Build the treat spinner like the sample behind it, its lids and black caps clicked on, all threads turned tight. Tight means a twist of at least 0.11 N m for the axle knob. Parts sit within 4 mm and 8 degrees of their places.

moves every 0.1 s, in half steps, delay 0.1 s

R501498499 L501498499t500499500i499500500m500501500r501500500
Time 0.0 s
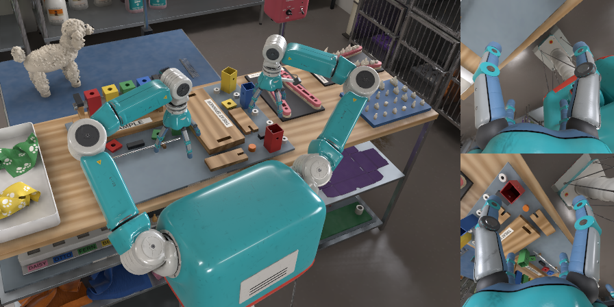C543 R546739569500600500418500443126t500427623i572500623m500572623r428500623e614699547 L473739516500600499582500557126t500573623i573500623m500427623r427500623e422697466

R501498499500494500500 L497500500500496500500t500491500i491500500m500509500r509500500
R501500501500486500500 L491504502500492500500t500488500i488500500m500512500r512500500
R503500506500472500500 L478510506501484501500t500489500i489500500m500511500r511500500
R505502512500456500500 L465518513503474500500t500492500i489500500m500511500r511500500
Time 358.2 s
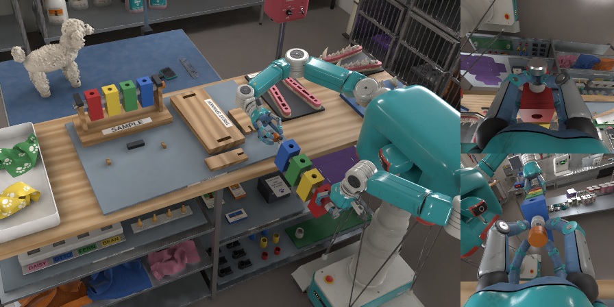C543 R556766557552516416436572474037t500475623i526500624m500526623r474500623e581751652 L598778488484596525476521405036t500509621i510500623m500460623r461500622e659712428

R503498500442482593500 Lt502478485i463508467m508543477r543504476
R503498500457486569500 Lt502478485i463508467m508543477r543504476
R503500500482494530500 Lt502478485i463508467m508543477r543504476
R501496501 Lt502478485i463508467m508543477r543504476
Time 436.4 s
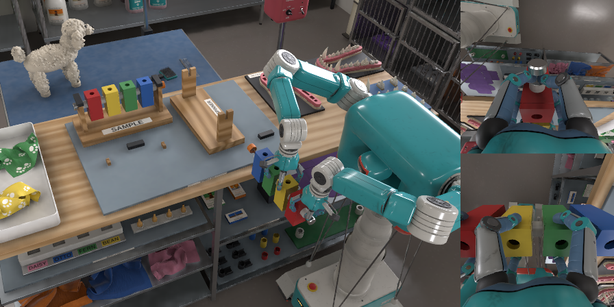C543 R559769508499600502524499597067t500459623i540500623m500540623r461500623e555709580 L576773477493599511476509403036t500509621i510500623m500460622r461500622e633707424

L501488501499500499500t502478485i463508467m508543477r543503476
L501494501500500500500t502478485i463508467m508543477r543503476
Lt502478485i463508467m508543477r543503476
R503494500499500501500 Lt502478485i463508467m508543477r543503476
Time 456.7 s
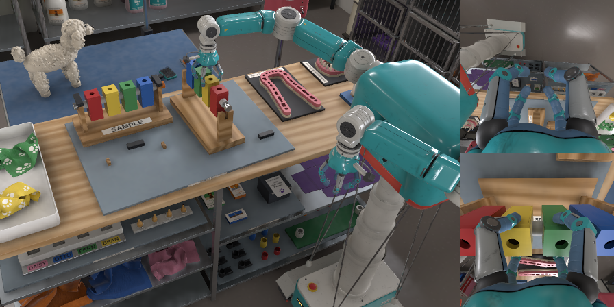C543 R492754623499600499525501597068t500458623i540500623m500540623r461500622e564700641 L586723462501600501476501403036t500524623i525500623m500475623r475500624e643673418

Ri460507482r539507482
Ri460507482r539507482
Ri460507482r539507482
R503490500i460507482r539507482
Ri460507482r539507482
Ri460507482r539507482
Ri460507482r539507482
Ri460507482r539507482
Ri460507482r539507482
R503496497i460507482r539507482
R503498497i460507482r539507482
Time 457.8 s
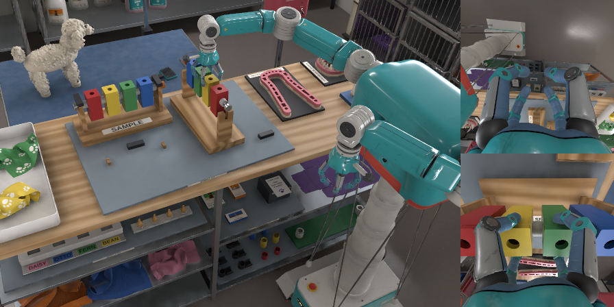C543 R492753623499600499525501597068t500458623i540500623m500540623r461500622e564700641 L586723462501600501476501403036t500524623i525500623m500475623r475500624e643673418

R503500500i460507482r539507482
R503502500i460507482r539507482
R503504500i460507482r539507482
R503504500i460507482r539507482
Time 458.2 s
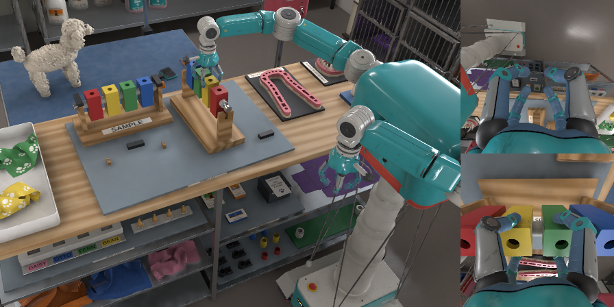C543 R492755622499600499525501597068t500458623i540500623m500540623r461500622e563701641 L586723462501600501476501403036t500524623i525500623m500475623r475500624e643673418

R503504500i460507482r539507482
R503504500i460507482r539507482
R503504500i460507482r539507482
R503502500501500501500i460507482r539507482
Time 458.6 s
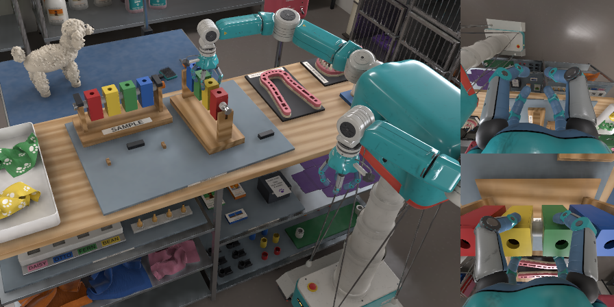C543 R492758622499600499525501597068t500458623i540500623m500540623r461500622e563702641 L586723462501600501476501403036t500524623i525500623m500475623r475500624e643673418

R504502499i460507482r539507482
R504504502i460507482r539507482
R503504503i460507482r539507482
R503504500i460507482r539507482
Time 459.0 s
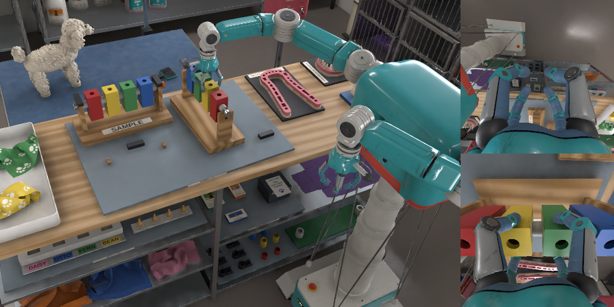C543 R492760622499600500525501597068t500458623i540500623m500540623r461500622e563703641 L586723462501600501476501403036t500524623i525500623m500475623r475500624e643673418

R503504500i460507482r539507482
R503504500i460507482r539507482
R503502500i460507482r539507482
R503502500i460507482r539507482
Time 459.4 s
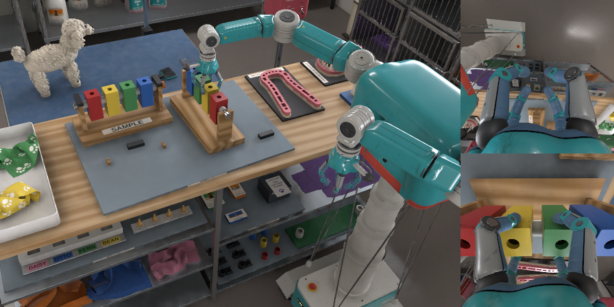C543 R492763622499600499525501597068t500458623i540500623m500540623r461500622e563704641 L586723462501600501476501403036t500524623i525500623m500475623r475500624e643673418

R503504500i460507482r539507482
R503504500i460507482r539507482
R503504500i460508482r539507482
R503504500i460508482r539507482
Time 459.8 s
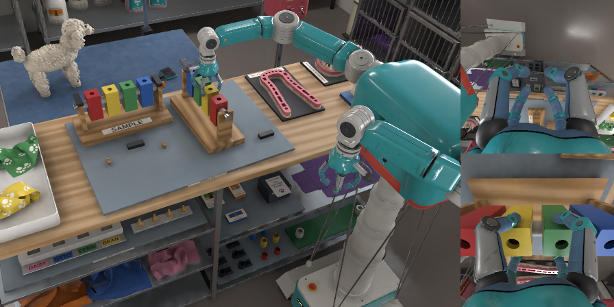C543 R492765622499600499525501597068t500458623i540500623m500540623r461500622e563704641 L586723462501600501476501403036t500524623i525500623m500475623r475500624e643673418

R503502500i460508482r539507482
R503500500i460508482r539507482
R503498500i460508482r539507482
Ri460508483r539508483
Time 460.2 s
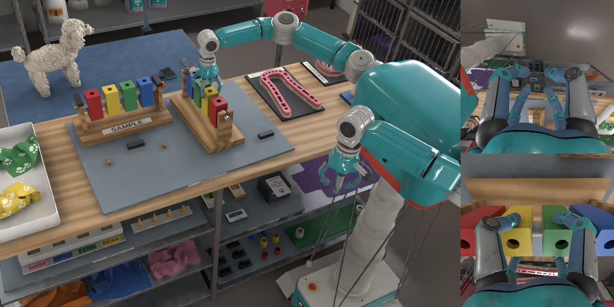C543 R492767622499600499525501597068t500458623i540500623m500540623r461500622e563705641 L586723462501600501476501403036t500524623i525500623m500475623r475500624e643673418

Ri460508483r539508483
Ri460508483r539508483
Ri460508483r539508483
R501498501t500514497i474505492m500475493r525505492
Rt500502500i495501500m500495500r505501500
Rt500499500i501500500m500501500r499500500
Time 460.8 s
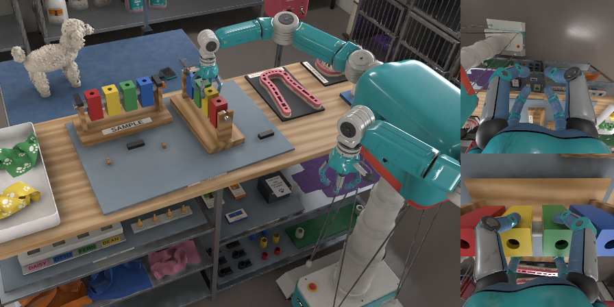C543 R492767622499600499525501597070t500457623i541500623m500540623r461500623e563705641 L586723461501600501476501403036t500524623i525500623m500475623r475500624e643673418

Rt500498500i502500500m500502500r498500500
Rt500497500i502500500m500503500r497500500
Rt500495500i505500500m500506500r494500500
Rt500491500i510500500m500510500r489500500
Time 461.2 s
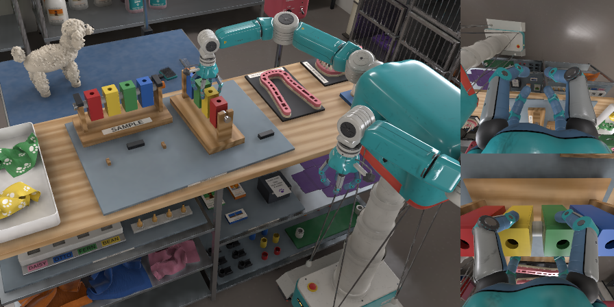C543 R492767622499600499525501597078t500454623i545500623m500545623r456500623e563705641 L586723461501600501476501403036t500524623i525500623m500475623r475500624e643673418

Rt500494500
Rt500497500i505500500m500504500r495500500
Ri501500500
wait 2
R503494500
R503488500
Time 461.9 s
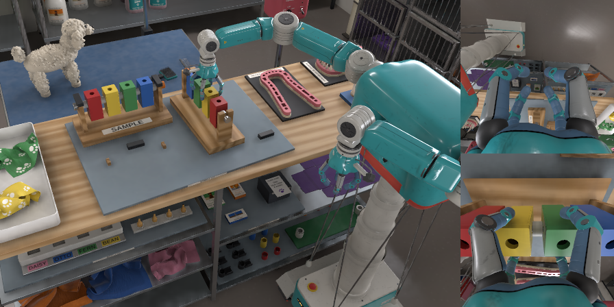C543 R492767622499600499525501597091t500448623i552500623m500552623r448500623e563705641 L586723462501600501476501403036t500524623i525500623m500475623r475500624e643673418

R503478500
R503462500
R506446500
R507438499
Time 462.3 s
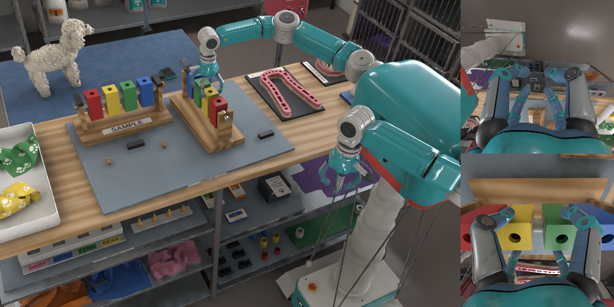C543 R492762622499600499525501597091t500448623i552500623m500552623r448500623e564702641 L586723462501600501476501403036t500524623i525500623m500475623r475500624e643673418

R509440498
R510454496
R509470498
hold
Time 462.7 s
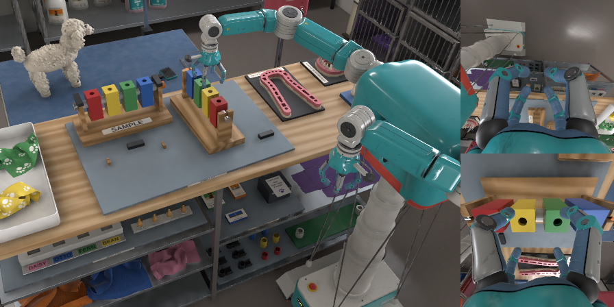C543 R494751621498600499525501597091t500448623i552500623m500552623r448500623e565699642 L586723461501600501476501403036t500524623i525500623m500475623r475500624e643673418

hold
hold
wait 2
R500498500
hold
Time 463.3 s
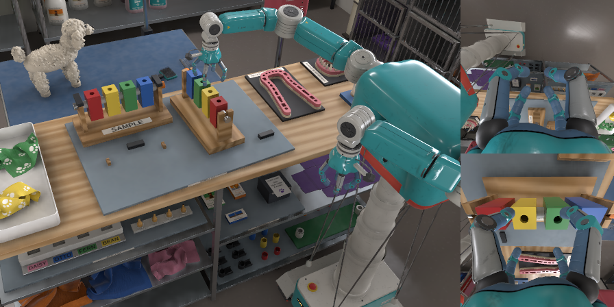C543 R494750621499600499525501597091t500448623i552500623m500552623r448500623e565699642 L586723462501600501476501403036t500524623i525500623m500475623r475500624e643673418

hold
R501498501
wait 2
B505500500
B516500500
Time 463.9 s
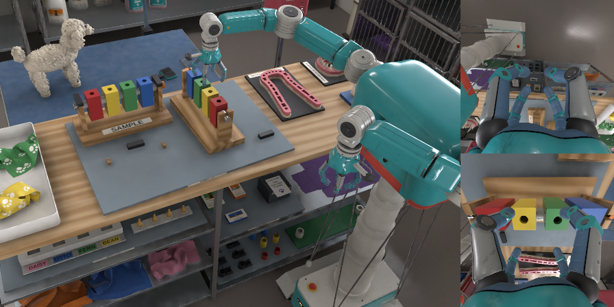C543 R494750621498600499525501597091t500448623i552500623m500552623r448500623e564699641 L586723461501600501476501403036t500524623i525500623m500475623r475500624e642673417

B528500501
B539500501
B549500502
B557500503
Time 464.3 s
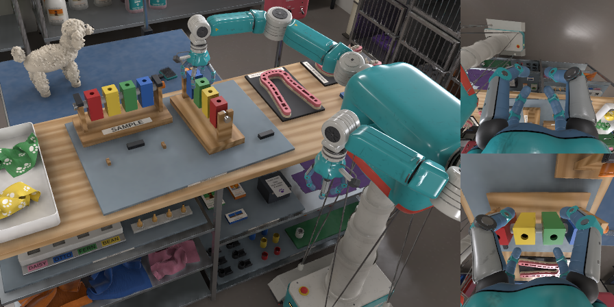C543 R478750614498600499525501597091t500448623i552500623m500552623r448500623e549699634 L571723454501600501476501403036t500524623i525500623m500475623r475500624e628673410

B561500503
B562501503
B561501503
B557501501
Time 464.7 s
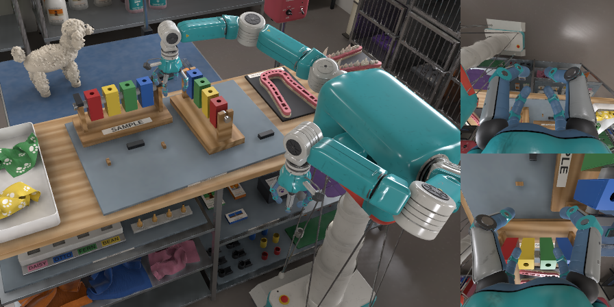C543 R453751600499600499524501597091t500448623i552500623m500552623r448500623e524699621 L547723441501600501477501403036t500524623i525500623m500475623r475500624e605673398

B549501499
B539501498
B528501498
B515501497
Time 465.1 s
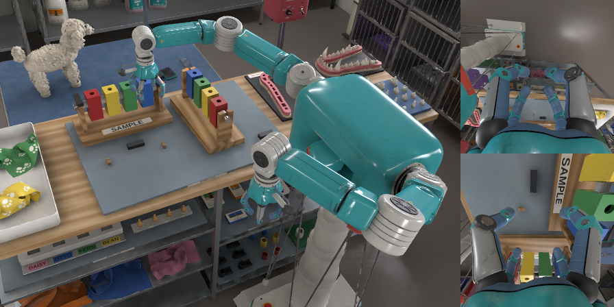C543 R437751591499600499524501597091t500448623i552500623m500552623r448500623e508699613 L532723433501600501478501402036t500524623i525500623m500475623r475500624e590673390

hold
hold
hold
hold
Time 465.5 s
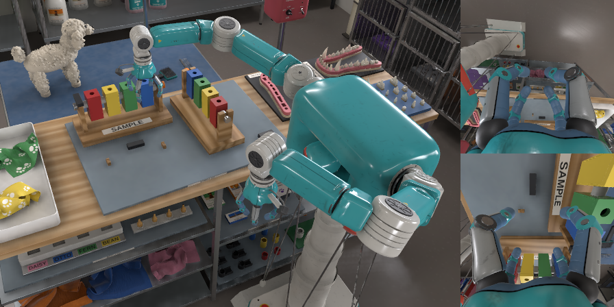C543 R437750592498600499524501597091t500448623i552500623m500552623r448500623e508699613 L531723433501600501477501403036t500524623i525500623m500475623r475500624e588673390

L499500499
hold
hold
hold
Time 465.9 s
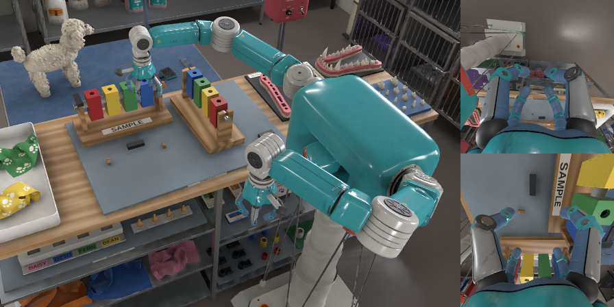C543 R437750592499600499524501597091t500448623i552500623m500552623r448500623e508699613 L531723433501600501477501403036t500524623i525500623m500475623r475500624e588673390

hold
R500500500500498500500t500501500i499500500m500499500r502500500
R499508499501488501500t500510500i491500500m500491500r510500500
R496522493503474500500t500512500i488500500m500488500r513500500
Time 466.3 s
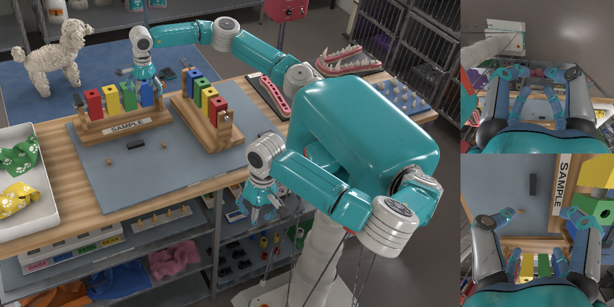C543 R437751592498600500521501598086t500450623i550500623m500550623r451500623e508699613 L531723433501600501477501403036t500524623i525500623m500475623r475500624e588673390

R489548485506448500500t500510500i488500500m500488500r512500500
R481572479507424502500t500509500i488500500m500488500r512500500
R476588476510406499500t500502500i495500500m500495500r504500500
R476596473511394498500t500512498i482500496m500482496r518500496
